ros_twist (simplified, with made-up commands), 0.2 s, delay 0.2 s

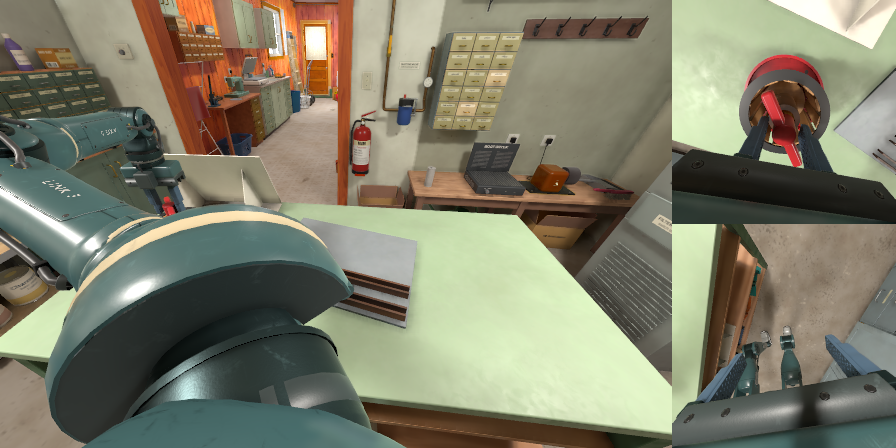R 379 -171 1079, 0 0 -100, 0 -100 0, 110. L -65 753 1056, 0 1 -100, 91 -41 0, 42. Base. Head 63 35. Camera 69 78 1388, 37 72 -58, 89 -46 0

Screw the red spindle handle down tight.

right_twist: {linear: {x: 0.000, y: 0.000, z: 0.000}, angular: {x: 0.00, y: 0.00, z: 0.00}}
right_gripper: {position: 0.110}
left_twist: {linear: {x: 0.002, y: -0.001, z: 0.010}, angular: {x: 0.00, y: 0.00, z: 0.00}}
left_gripper: {position: 0.047}
cmd_vel: {linear: {x: 0.000, y: 0.000}, angular: {z: 0.00}}
head: {pan: 0.00, tilt: 0.00}
